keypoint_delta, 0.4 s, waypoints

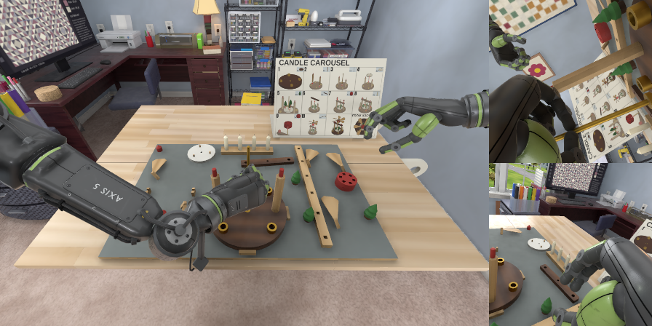R 284 264 364, -55 84 -2, -59 -37 72, 27, tips 15 26 124, 24 68 125, 7 68 126, -10 40 66, -22 39 59. L 10 347 344, 7 22 97, -100 7 6, 0, tips 18 -37 106, 20 -52 108, 6 -45 63, -10 -43 56, -22 -42 51. Base. Head 0 42. Camera 502, 0 67 74, 100 0 0

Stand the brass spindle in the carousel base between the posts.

R500500500497498503502501496t500500500i500500500m500500500r500500499l500500500 L500503498500499500500499500t501494497i501505497m500500501r500500500l500500500 B500500500
